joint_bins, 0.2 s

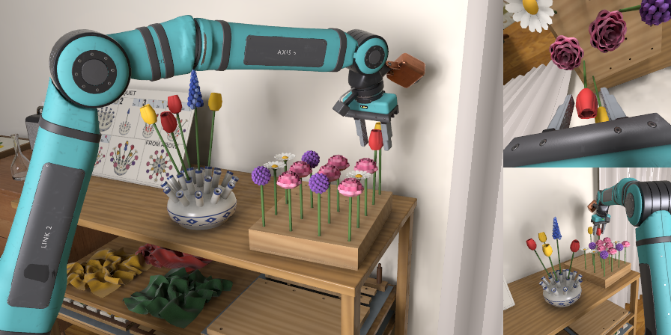R joints -40 18 80 7 66 -26, 681 560 208, 13 26 -96, -90 44 0, 50. Base. Camera 740 -611 570, -28 90 -34, 96 28 -6

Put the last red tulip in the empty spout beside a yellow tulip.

128 128 127 129 129 126 23 128 128 128
